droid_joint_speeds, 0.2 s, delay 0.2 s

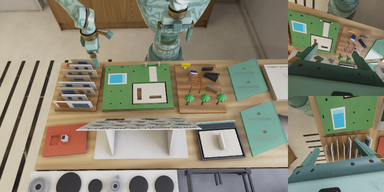R joints 87 83 -97 124 -126 95 -82, 340 -379 188, -1 1 -100, 100 9 -1, 110. L joints 115 6 -105 106 -98 87 -111, 349 -33 286, 0 0 -100, 0 100 0, 110. Torso joints 408. Base. Camera 961 -164 878, -49 0 -87, 3 100 -2

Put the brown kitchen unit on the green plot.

[0.00, 0.02, 0.00, 0.02, 0.00, 0.00, 0.00, 0.00, 0.01, -0.01, 0.01, 0.02, 0.00, 0.00, 0.03, 0.00, 0.000, 0.084, -0.101, -0.25]
